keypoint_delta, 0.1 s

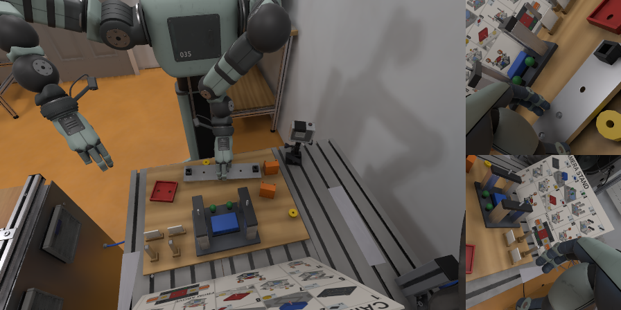R -308 413 354, 0 100 0, 67 0 -74, 44, tips 12 11 104, 20 68 105, 5 68 105, -8 34 55. L -39 602 467, 1 100 -3, -7 3 100, 48, tips 12 -11 104, 19 -71 106, 5 -72 106, -8 -35 47. Base. Camera 635, 0 75 66, 100 0 0

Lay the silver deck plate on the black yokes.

R500500500497500503503500496t500500500i500500500m500501500r500500499 L500503500501499485499500515t502477496i500510499m500515497r500501501 B500500500
